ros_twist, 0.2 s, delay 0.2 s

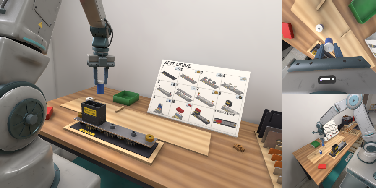R 527 158 1012, 1 0 -100, 79 -62 1, 32. Base. Camera -69 -311 1220, 87 38 -32, 43 -90 9

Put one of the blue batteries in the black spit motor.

twist: {linear: {x: -0.137, y: -0.054, z: 0.040}, angular: {x: -0.04, y: 0.00, z: 0.66}}
gripper: {position: 0.023}
cmd_vel: {linear: {x: 0.000, y: 0.000}, angular: {z: 0.00}}
